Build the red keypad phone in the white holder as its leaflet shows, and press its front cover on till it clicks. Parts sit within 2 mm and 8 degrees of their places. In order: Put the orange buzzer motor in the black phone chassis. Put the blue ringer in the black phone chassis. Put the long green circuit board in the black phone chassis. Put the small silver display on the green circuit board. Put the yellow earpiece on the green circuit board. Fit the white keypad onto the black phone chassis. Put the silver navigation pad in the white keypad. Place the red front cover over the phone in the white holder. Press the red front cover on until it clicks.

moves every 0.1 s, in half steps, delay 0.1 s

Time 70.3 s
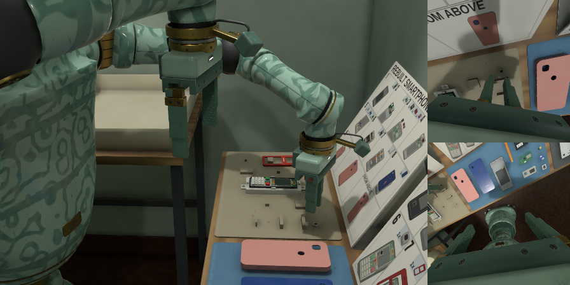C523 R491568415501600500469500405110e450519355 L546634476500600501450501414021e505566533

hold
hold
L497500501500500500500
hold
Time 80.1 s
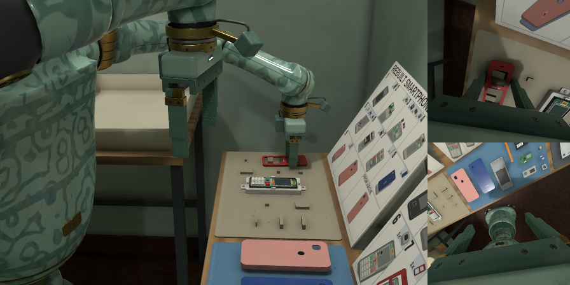C523 R490568415501600500469500405110e450519355 L543642552500600508500508400057e481562573

L500500500
hold
hold
L498500499500500500497
L498500499500500500496
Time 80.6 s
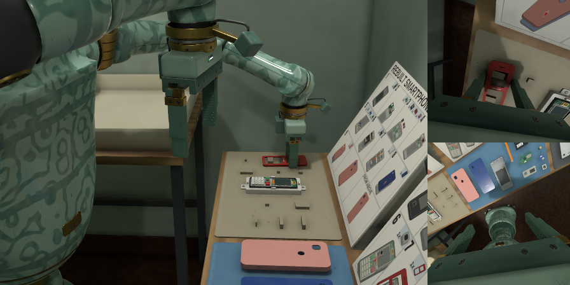C523 R490568415501600500469500405110e450519355 L543642552500600508500508400057e481562572

L500498500
L500498500500500500497
hold
L498498499500500500497
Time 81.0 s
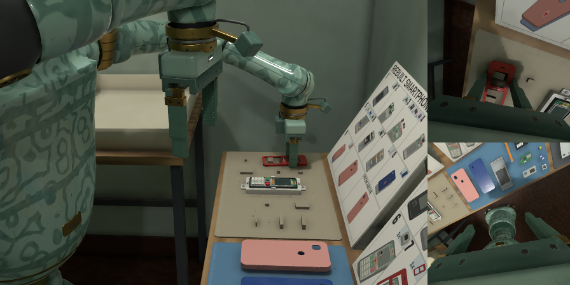C523 R490568415501600500469500405110e450519355 L543642552500600508500508400050e481562572

hold
hold
L500498500500500500496
L500500500500500500509
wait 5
L496472495
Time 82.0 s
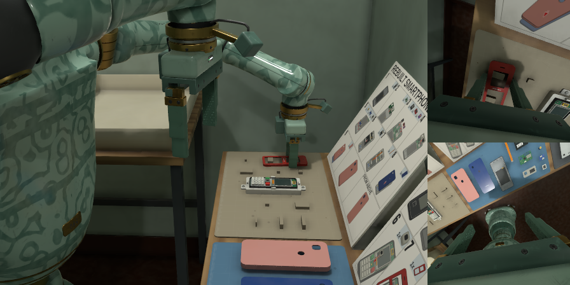C523 R490568415501600500469500405110e450519355 L543642552500600508500508400050e481563572

L493450484497502501500
L485452450496502500500
L476468417496504500500
L472484404496504500500
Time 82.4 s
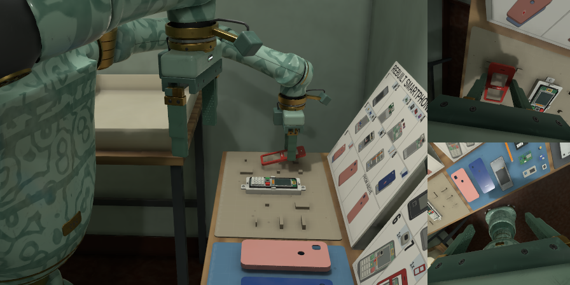C523 R490568415501600500469500405110e450519355 L541634544501600506498506400050e480560574

L470496400495504501500
L469502402495506501500
L470506407495506501500e528500475
L478518434e521506480
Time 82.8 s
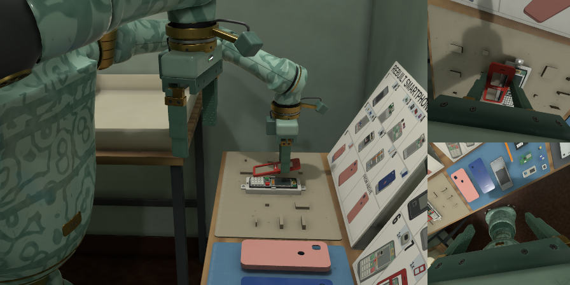C523 R490568415501600500469500405110e450519355 L535634523500600503494503400050e483561570

L489524464497502501500e513510485
L495518485
L499506495498500499500
hold
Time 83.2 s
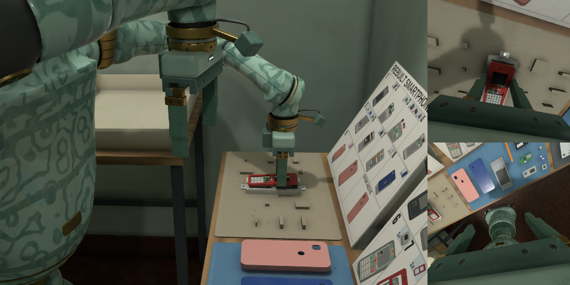C523 R491568415501600500469500405110e450519355 L533638516500600501493501400050e487562567

hold
hold
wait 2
L500504500501500505500
L502508501504502509500
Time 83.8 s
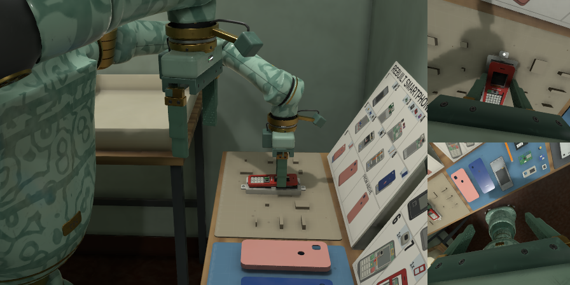C523 R490568415501600500469500405110e450519355 L533638516500600501493501400050e487562567

L502508501
L500506500502500501500
hold
hold
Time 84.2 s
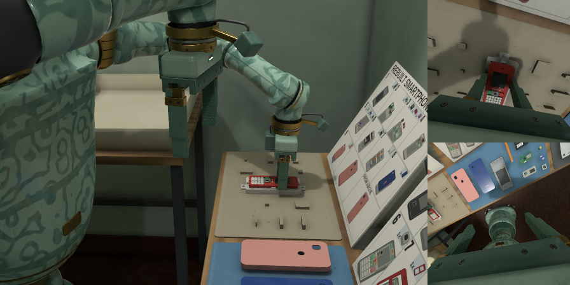C523 R490568415501600500469500405110e450519355 L533639516496600503493503400050e489563565

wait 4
L500502500500500500510
L500502500500500500504
L498496499
L497484501
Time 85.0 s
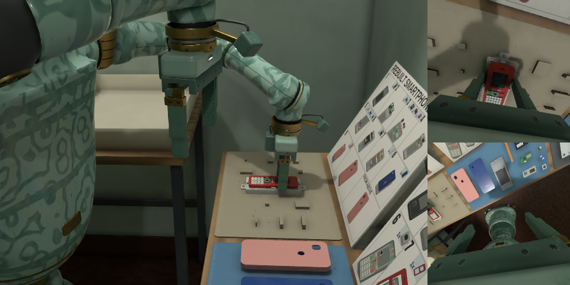C523 R490568415501600500469500405110e450519355 L533640516496600503493503400054e489563564

L499482502
L500488500
hold
hold
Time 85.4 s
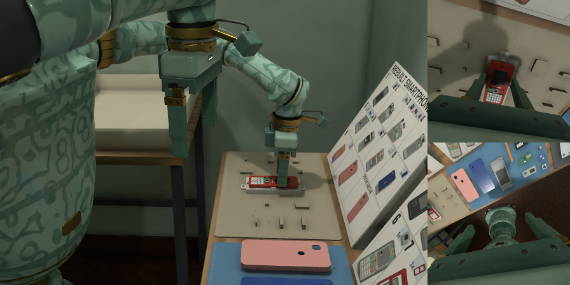C523 R490568415501600500469500405110e450519355 L533637516496600503493503400054e488562565

hold
L490500501498500496483
L483498502496500491500
L478498502
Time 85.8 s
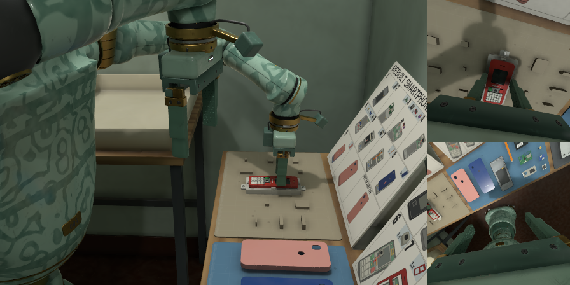C523 R491568415501600500469500405110e450519355 L532637516498600502493502400037e488562566

L478500502
L487506499
L494508499
L498510499
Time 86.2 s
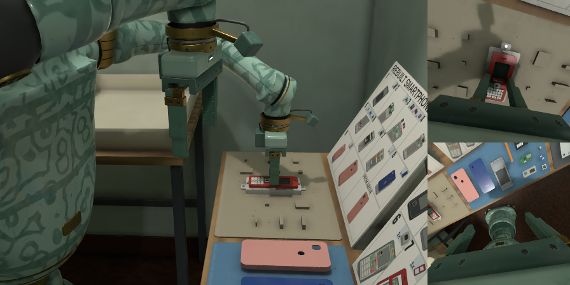C523 R490568415501600500469500405110e450519355 L529638516500600501493501400037e485562569

L499510502
L499514502
L499518502
hold
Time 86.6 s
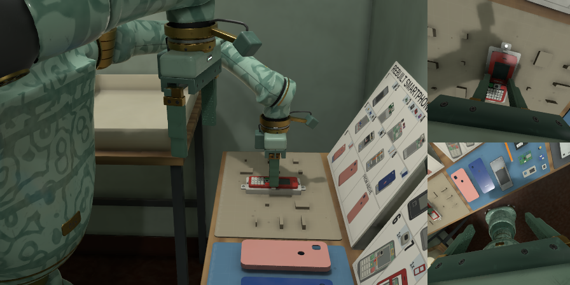C523 R490568415501600500469500405110e450519355 L528638516500600501493501400037e485562569

hold
hold
L499504502500500500533
L499488502
L497456501
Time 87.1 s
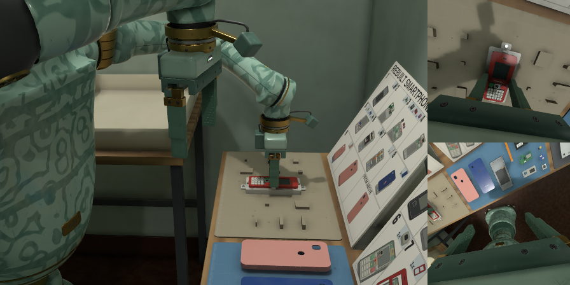C523 R490569415501600500469500405110e450519355 L528638517500600501493501400061e485562569

L493426501
L476416502
L462418502
L460436502
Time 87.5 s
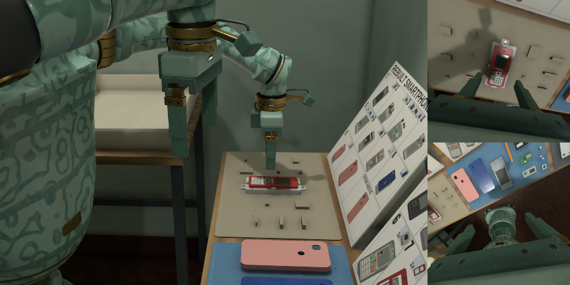C523 R490568415501600500469500405110e450519355 L525624517501600501493501400070e482558572

L464456503
L478478502
L493492501
hold
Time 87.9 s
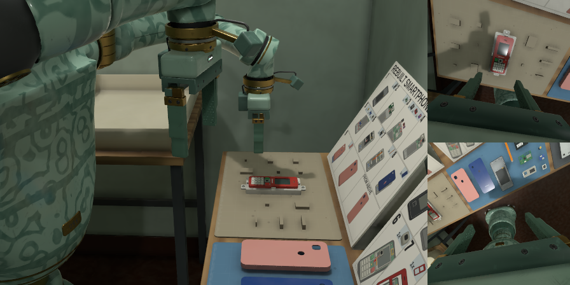C523 R490568415501600500469500405110e450519355 L519616517501600501493501400070e478555575

hold
hold
hold
hold
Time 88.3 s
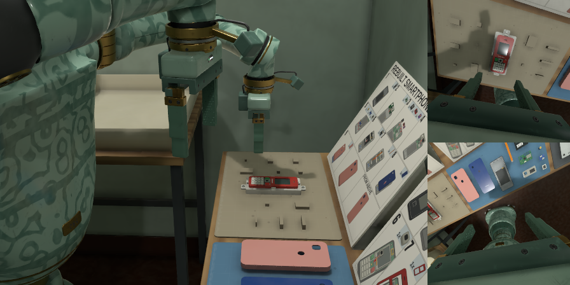C523 R490568415501600500469500405110e450519355 L519616517500600501493501400070e478555575

hold
hold
hold
hold
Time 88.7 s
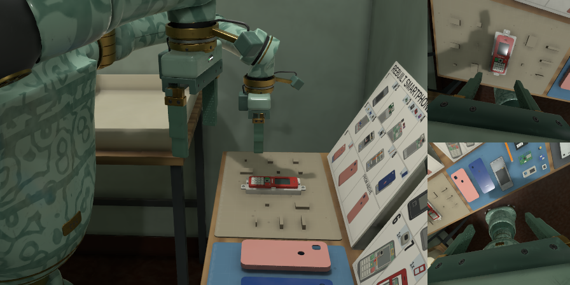C523 R490568415501600500469500405110e450519355 L519616517500600501493501400070e478555575

done
